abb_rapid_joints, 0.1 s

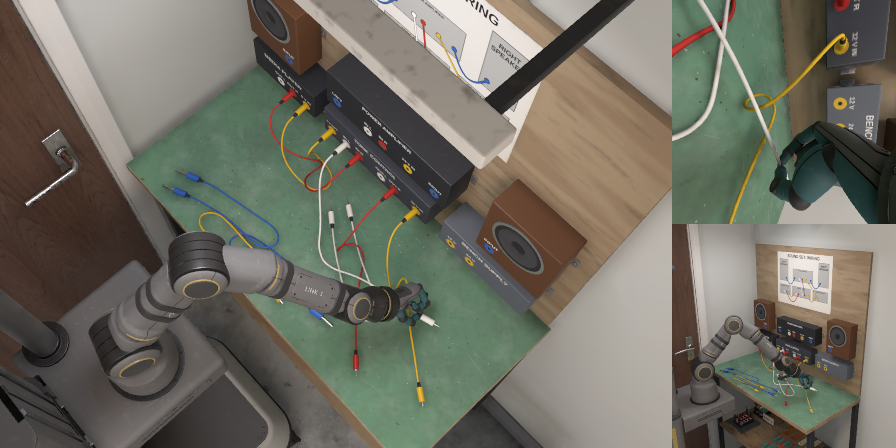R joints 15 33 -21 108 -49 -14 3, 515 -293 47, 11 -58 -81, 98 17 1, 0, tips 13 30 91, 16 45 93, 5 37 53. Torso joints 539. Base. Camera 86 -510 1593, 26 28 -92, 73 -68 0
MoveAbsJ [15.0,32.8,-20.6,107.6,-48.8,-14.5,3.4], vmax, fine, tool0;
g_MoveTo 0.0;
Set_thumb [13.0,29.9,90.6];
Set_index [16.0,44.6,92.5];
Set_middle [5.4,37.2,53.2];
Set_torso [538.8];
Set_base [0.0,0.0,0.0];

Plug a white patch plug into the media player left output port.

MoveAbsJ [14.8,31.7,-20.4,108.5,-49.3,-13.9,3.4], vmax, fine, tool0;
g_MoveTo 0.3;
Set_thumb [17.2,48.3,79.0];
Set_index [19.6,26.8,78.3];
Set_middle [5.4,37.7,52.3];
Set_base [0.0,0.2,0.0];
